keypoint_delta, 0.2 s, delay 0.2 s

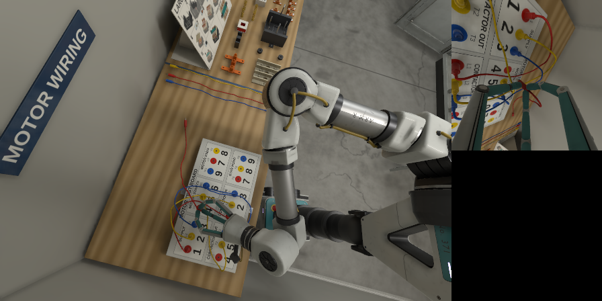R -3 708 -28, -62 72 30, -65 -70 31, 10, tips 0 -20 199, 8 1 197, -6 1 196. Base. Camera 847, 11 96 24, 99 -12 0

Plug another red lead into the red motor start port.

R501541502499500499499500499i486499495m514499495 B500500500
